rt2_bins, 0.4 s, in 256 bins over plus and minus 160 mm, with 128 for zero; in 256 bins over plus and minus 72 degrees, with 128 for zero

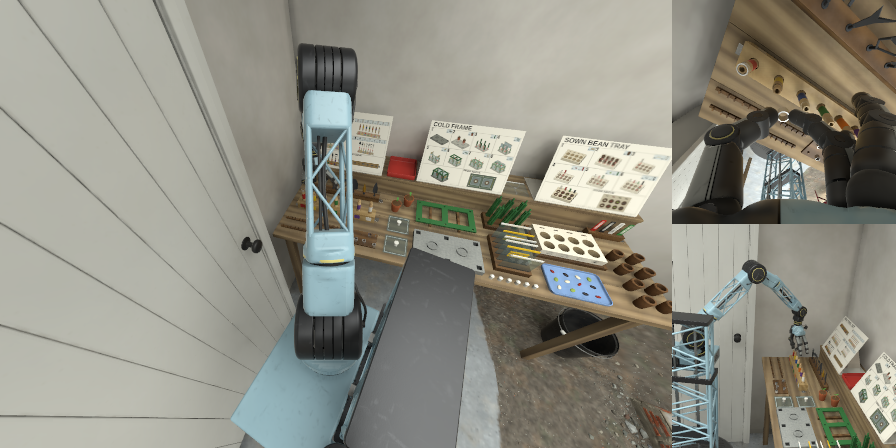R 455 -595 167, 0 1 -100, -75 -66 0, 12, tips 0 -20 176, 30 96 176, 0 16 178, -30 96 176. Base. Head -63 49. Camera -24 133 873, 30 -59 -75, -89 -45 0

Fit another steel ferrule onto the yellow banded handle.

0 141 122 125 128 128 128 255 128 128 128 128 129 127 128 130 129 128 129 128 128 128 128 128 128
